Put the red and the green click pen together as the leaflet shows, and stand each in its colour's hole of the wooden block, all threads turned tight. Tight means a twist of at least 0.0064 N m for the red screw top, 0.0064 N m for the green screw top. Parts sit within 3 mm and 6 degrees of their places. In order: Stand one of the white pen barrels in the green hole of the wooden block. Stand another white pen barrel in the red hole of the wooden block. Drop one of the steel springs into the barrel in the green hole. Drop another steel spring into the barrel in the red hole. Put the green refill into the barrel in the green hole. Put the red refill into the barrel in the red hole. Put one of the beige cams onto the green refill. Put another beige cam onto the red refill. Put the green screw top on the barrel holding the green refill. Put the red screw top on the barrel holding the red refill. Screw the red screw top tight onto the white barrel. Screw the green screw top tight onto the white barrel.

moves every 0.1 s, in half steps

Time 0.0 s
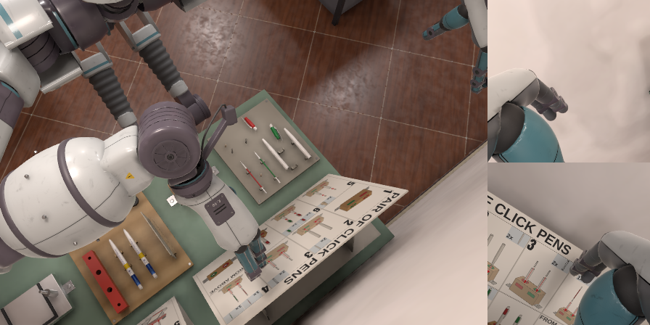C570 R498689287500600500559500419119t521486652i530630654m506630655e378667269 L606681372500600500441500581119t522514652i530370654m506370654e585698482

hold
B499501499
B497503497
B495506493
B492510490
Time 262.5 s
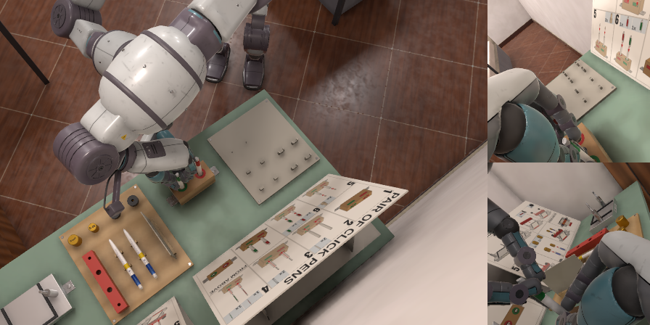C570 R464740326560525424421501439000t522544653i524569655m509555579e376767459 L464723323500600499412500453001t522450653i534424655m509433654e504657401

L500502500500526500500e526484497
L501502502500566500500t501495498i499504499m500501499e564460492
L501498504500592500500
L501498504501602502500t501494498i499505499e599444497
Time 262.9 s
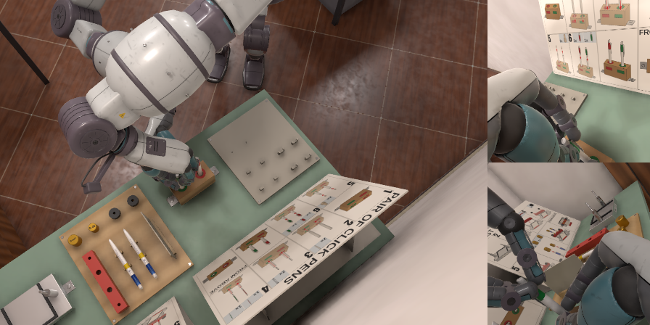C570 R464740326560525424421501438000t522544653i524569655m509555579e375767459 L464723323500600500400500503000t521449652i534425655m509433653e515649401

L501500504501604502500t501493498m500502500e618468491
L503502503501604502500e632490489
L505502503499604502500e633502491
L504500501499604504500t501492498i499506498
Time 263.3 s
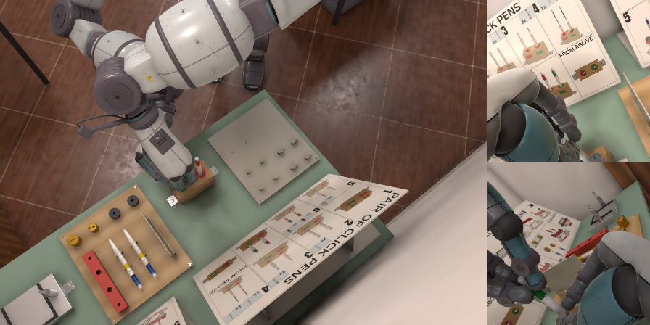C570 R463740326560525424421501438000t522544653i524569655m509555579e375767459 L464723324501600500432501573000t521449652i534426655m509434654e541645399

L504502501501604504500e625502508
Rt500505499 L504502501501604504500
L504502501501600504500e613522511
L506502500501594504500
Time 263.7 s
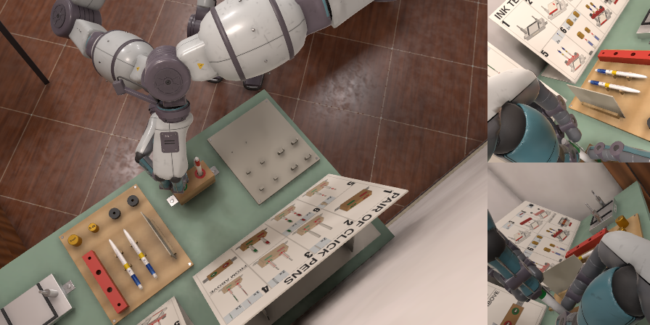C570 R463740326560525424421501439000t522544653i524570655m509555579e375767459 L465723324502600500503500600000t521449653i534426655m509433654e565647401

L506502498501588504500e584536509
L505504496502580506500
L503502497504572505500
L503502495503568503500e535546498
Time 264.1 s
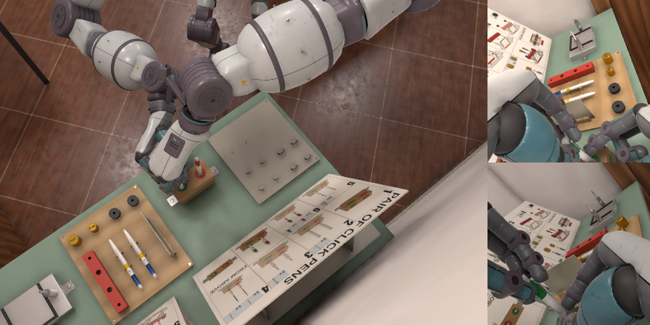C570 R463740326560525424421501439000t522544653i524570655m509555579e375767459 L466723324501600500553500585000t521449653i534426654m509434654e580656402

L503502495503566503500t502491497m499502499
L501502498503564503500e510548491
L501504498503562503500
L501502496502564501500e485552484
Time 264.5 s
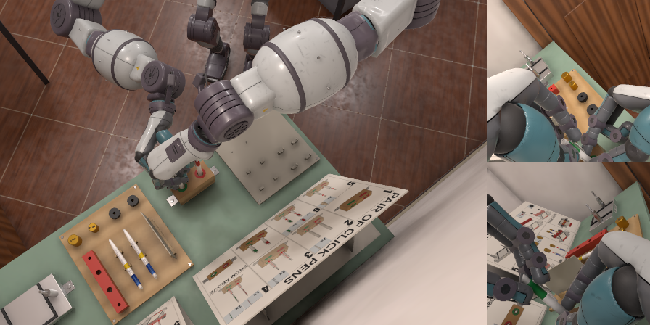C570 R463740326560525424421501439000t522544653i524569655m509555579e375766459 L466723324501600499590500545000t521449653i534426655m508434654e582666400

L501504496502570501500
L499502496504574501500
L499502496504580501500e427546471
L499504498504586499500
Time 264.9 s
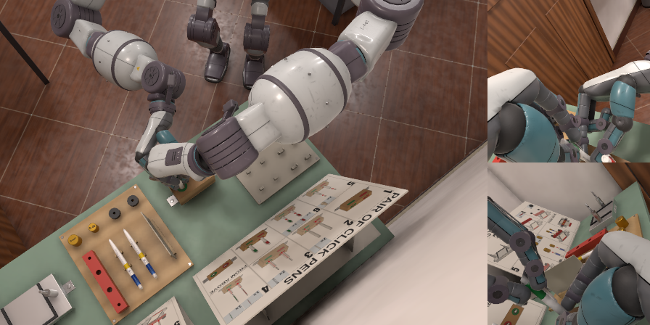C570 R463740326559525423421501439000t522544653i524569655m509555579e375767459 L467723323500600499599500488000t523448652i534427654m508435653e573677395

L498502499504594499500t500492497m500501499e378520473
L495502497503600497500
L495502497501600498500
L494504500503596495500
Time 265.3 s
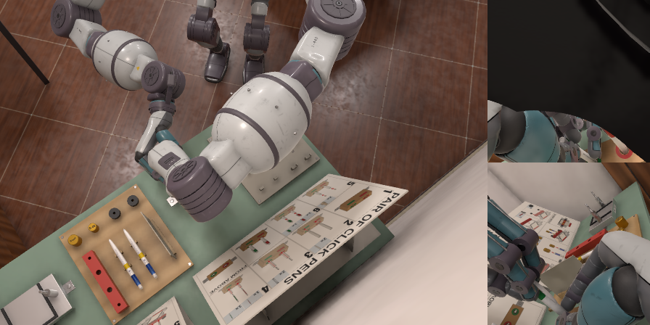C570 R463740326559525423421501439000t522544653i525568655m509555579e375767459 L467724322498600499566500424000t524447652i533428654m508436652e545681391

L496502501503576495500
L495500506503538495500
hold
L502500501
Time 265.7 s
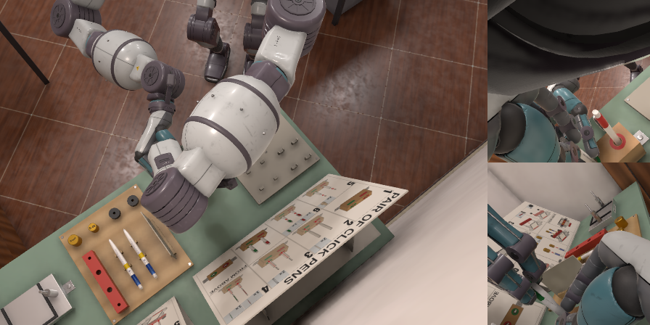C570 R463740327559525424421501439000t522543653i525568655m509555579e375767459 L466724322499600500544500410000t524447652i533428654m508436652e526680392

Rt500508498
hold
hold
hold
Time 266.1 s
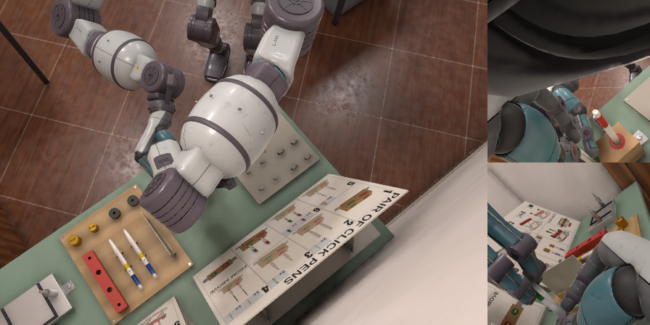C570 R463740327560525424421501439000t522543653i525568655m509555579e375767459 L466724322500600500544500410000t524447652i533428654m508436652e525680392

hold
Lt498496498i499502499m501499500
Lt498504500i500498500m501493501
Lt497513501i500494501m501486502
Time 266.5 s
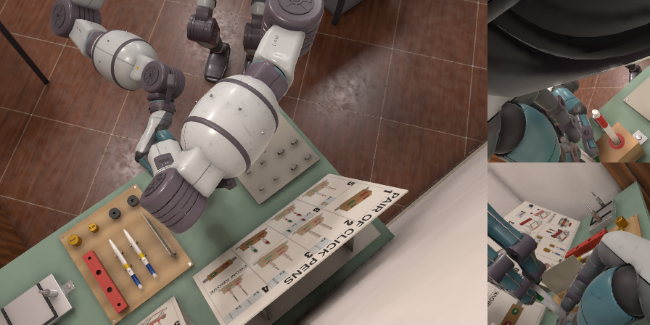C570 R463740327560525424421501439000t522543653i525568655m509555579e375767459 L466724322500600500544500410000t524449652i534427654m509435652e525680392

Lt497517501i500493501
Lt498516501i500493501m500486502
Lt499508501i500496500m500494501
Li500499500
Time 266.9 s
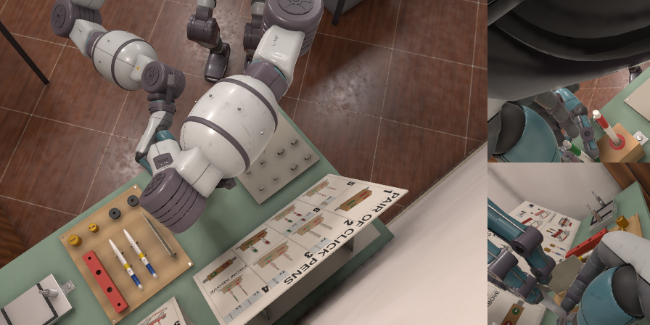C570 R463740326560525424421501439000t522544653i525568655m509555579e375767459 L466724323500600500544500410026t521466653i533419655m509419654e525680392

Lt500499500
L502500499500482500500e539494497
L502500501499446498500
L507500502500418500500
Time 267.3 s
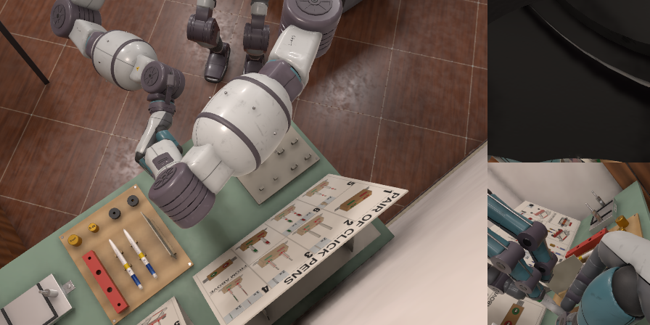C570 R463740326560525424421501438000t522544653i525568655m509555579e376767459 L466724323502600500566498425025t521464653i533420655m509419655e534679391

L507500504499404502500e670506505
L504498505499400504500
L502496506500402506500e642486524
L502500506500406506500
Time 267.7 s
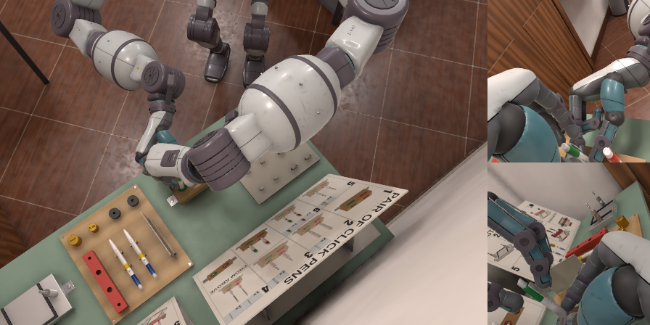C570 R463740326560525424421501438000t521544653i525568655m509555579e375767459 L467724323503600500599497488024t521464653i533420655m509419655e566678393

L501500504499414504500e594462531
L501500504499422504500
L501498504499428502500
Rt502507499e501500498 L499502504499430502500e531442522
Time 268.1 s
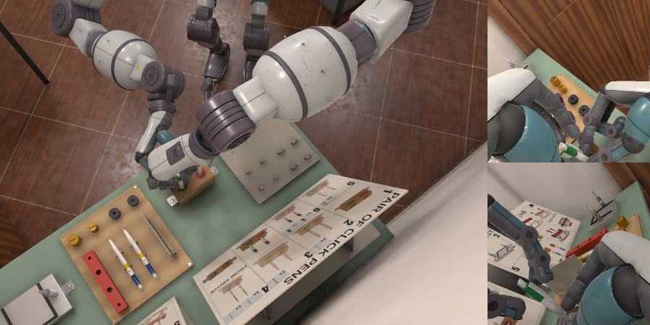C570 R463740326560525424421501438000t521544653i525569655m509555579e375766459 L466724324501600501590498544024t521464653i533420655m509419655e580668399

L499500502497432503500
L501500502496434501500e501432518
L500500500498434501500
L498500501498434501500e484474502
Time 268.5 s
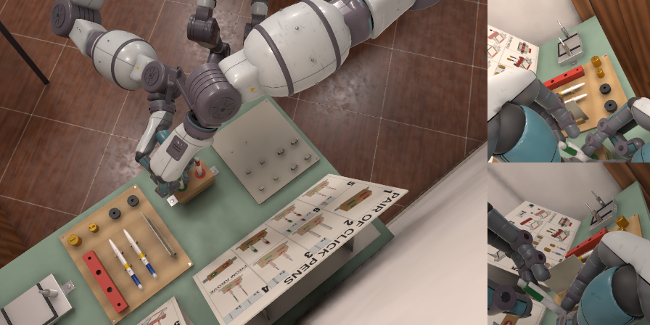C570 R463740326560525424421501438000t522544654i524569655m509555579e375767459 L466724324500600501562499578024t521464653i533420655m509419655e581655402

L498500501498438499500e485510492
L499500498498462499500
L499498498498486501500
hold
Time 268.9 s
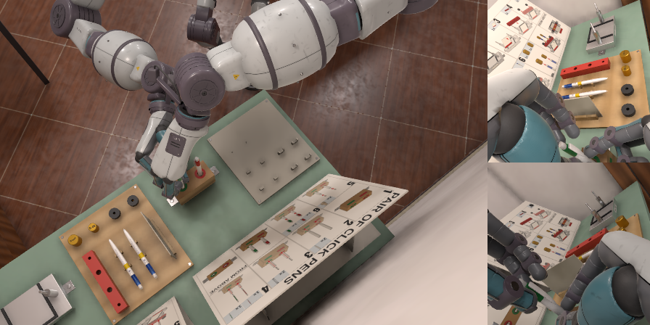C570 R463740326560525424421501438000t522544654i524569655m509555579e375767459 L466723325499600500537500593024t521464653i533420655m509419655e579656401

hold
Lt500498500i500502500m500502500
Lt500495500i500506500m500505500
Lm500505500
Lt500495500i500506500m500506500
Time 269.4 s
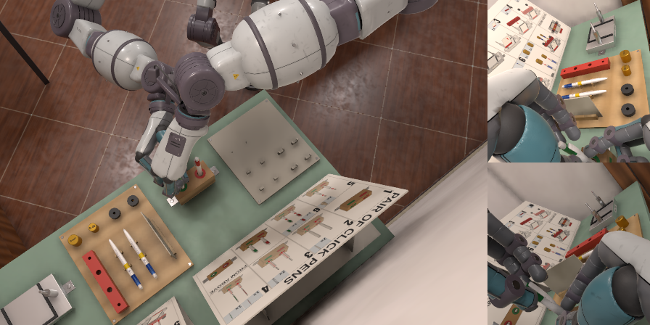C570 R463740326560525424421501438000t522544654i524569655m509555579e375767459 L466723325499600500537500593017t521461653i533424655m509423655e579656401

Lt500496500i500506500m500506500
Lt500496500i500506500m500506500
Lt500496500i500506500m500500499
Lt500495500i500506500m500499499
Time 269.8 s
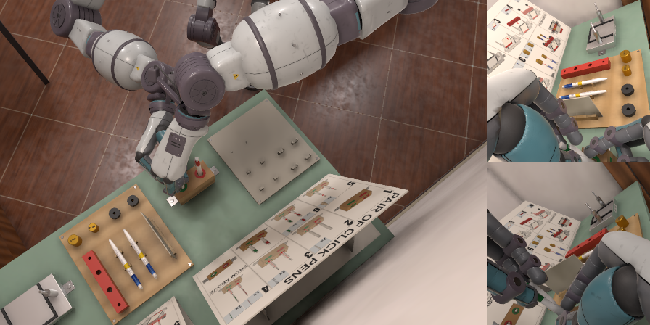C570 R463740326560525424421501438000t522544654i524569655m509555579e375767459 L466723324499600500537500593007t521457653i534430655m509427655e579656401

Lt500495500
Lt500495500i500501499
L502500499502504499500t500495500
L502502499502530499500t500498499i499505499m500502500
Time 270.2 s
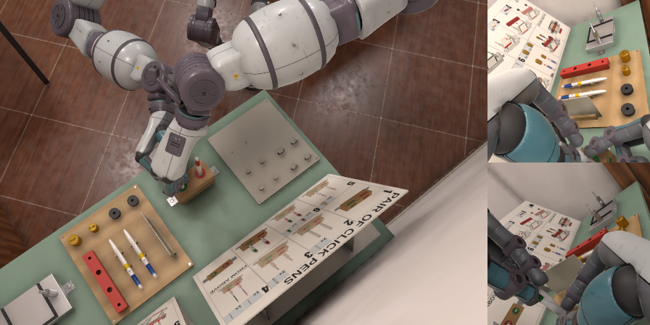C570 R463740326560525424421501438000t522544654i524569655m509555579e375767459 L466723325500600500538500593002t521451654i534433655m509425655e579656401

L503502497500556500500t501495498i499507499m500504499
L505500496500566500500t501495497i499508498m500505498
L503500497501570502500t500493497i499505498
L501498496501570502500t499492497m499504498e504576486
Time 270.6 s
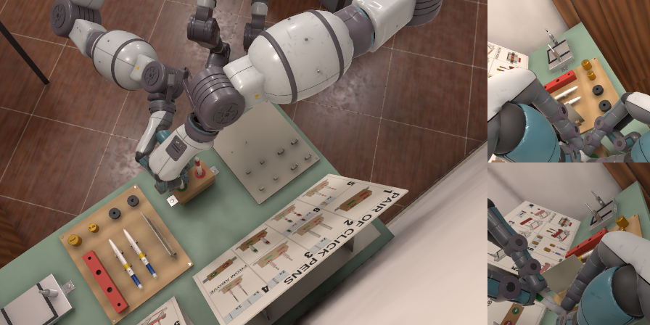C570 R463740326560525424421501439000t522544654i524569655m509555579e375767459 L466724324501600500575499566000t523450652i533439654m509427654e583666400

L501498496501568502500i499501499e488596479
L501500496502572501500m500504498e471610479
L501500496502578501500e445612476
Ri501494498 L501498496502574501500e427594477
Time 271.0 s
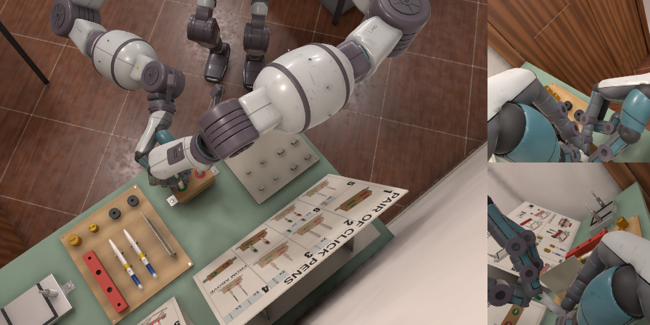C570 R463740326559525423421500439000t523544654i525568655m509555579e375766459 L467723323500600500598500517000t523450652i533437654m509428654e577688396

L502502499502548499500
Rt500507498m500500501
hold
L500500500
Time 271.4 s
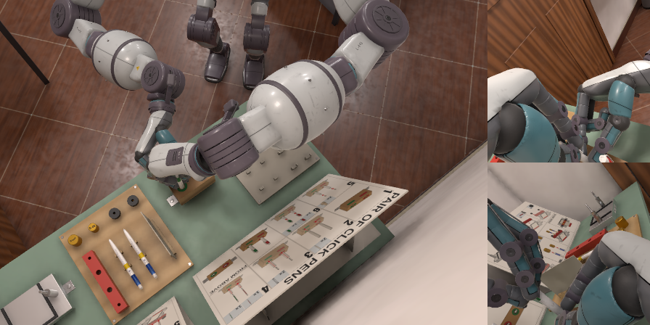C570 R463740327560525424421501439000t523544654i525568655m509555580e375766459 L467724323500600500600500497000t523450652i533437654m509428654e571694394

L498500499500504500500t497493498m500503499
L499500498500528500500
L499500496500552500500
L496500495500562500500
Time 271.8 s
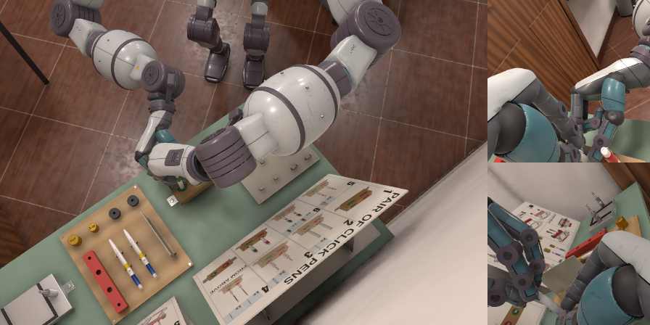C570 R463740327559525423421500439000t523545654i525568655m509555580e375766459 L467724323500600500597500477000t523450653i533437654m509428654e564694393

L497500497501560498500
L498500499501540498500
hold
Lt496493497i500503500
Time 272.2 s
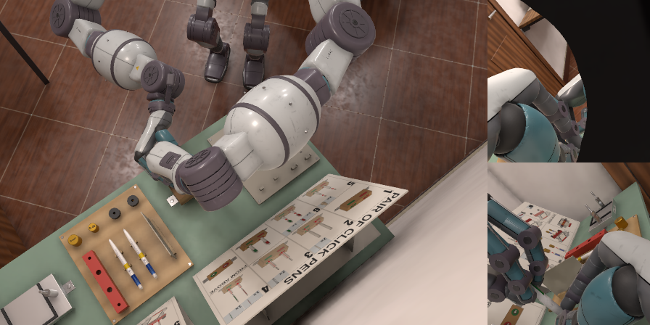C570 R463740327559525423421501439000t523545654i525568654m509555580e375766459 L467724323500600500587500450000t523450653i533437654m509428654e552693391

hold
R500500500
hold
hold
